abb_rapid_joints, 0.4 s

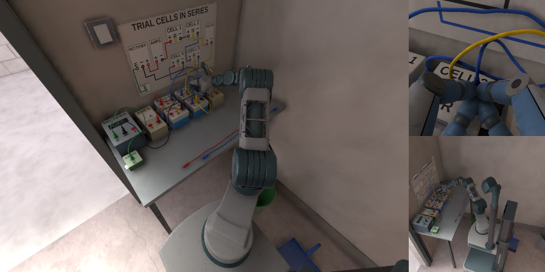R joints 60 -20 53 73 -52 9 99, 744 -300 115, 80 35 -49, 0 -81 -58, 4, tips 0 -14 156, 12 0 155, 0 9 154, -7 0 153. Torso joints 527. Base. Head -34 50. Camera 3 120 695, 53 -36 -77, -56 -83 0
MoveAbsJ [59.7,-20.2,53.2,73.2,-52.0,9.2,99.4], vmax, fine, tool0;
g_MoveTo 4.1;
Set_thumb [0.0,-13.7,155.5];
Set_index [12.0,0.0,155.4];
Set_middle [0.0,9.4,153.7];
Set_ring [-6.6,0.0,152.9];
Set_torso [527.3];
Set_base [0.0,0.0,0.0];
Set_head [-33.9,50.0];

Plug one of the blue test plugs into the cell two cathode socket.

MoveAbsJ [57.5,-19.8,49.3,72.5,-46.5,18.4,102.6], vmax, fine, tool0;
g_MoveTo 0.0;
Set_thumb [0.0,19.3,128.5];
Set_index [-34.0,0.0,108.4];
Set_middle [0.0,-32.6,110.7];
Set_ring [33.4,0.0,110.9];
